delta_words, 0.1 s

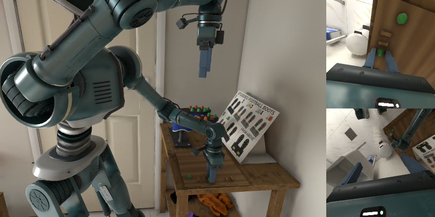R 128 96 656, 0 100 0, 28 0 96, 110. L 211 557 770, 0 100 -1, -11 1 99, 28. Base. Camera 583, 1 32 95, 100 -2 0

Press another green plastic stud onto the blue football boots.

R right 0 L left 1 down 2 tipaway 0 B500500500
